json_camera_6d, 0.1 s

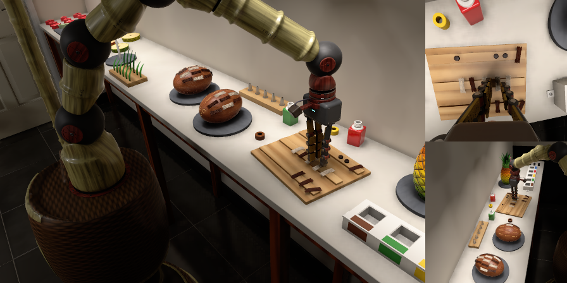R 295 39 977, 13 84 53, 43 44 -79, 22. Base. Camera 1510, -11 -83 -55
{"arm": {"position": [0.295, 0.039, 0.977], "rotation": [0.896, -0.325, 0.303, 0.426, 0.438, -0.791], "gripper": 0.022}, "base": [0.000, 0.000, 0.000]}

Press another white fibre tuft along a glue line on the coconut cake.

{"arm": {"position": [0.295, 0.048, 0.981], "rotation": [0.896, -0.326, 0.302, 0.426, 0.438, -0.791], "gripper": 0.019}, "base": [0.000, 0.000, 0.000]}
